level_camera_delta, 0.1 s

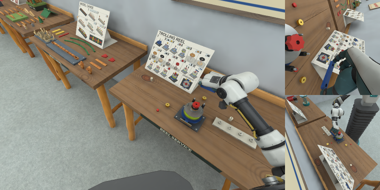R 348 521 503, 35 82 46, -80 0 61, 52, tips 15 1 125, 15 91 126, 6 45 63, -10 43 56, -22 41 51. Base. Camera 1554, 0 76 65, 100 0 0

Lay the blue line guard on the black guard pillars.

R477529476500505500485t500509501i500491501m500500500r500500500l501499501 B500500500
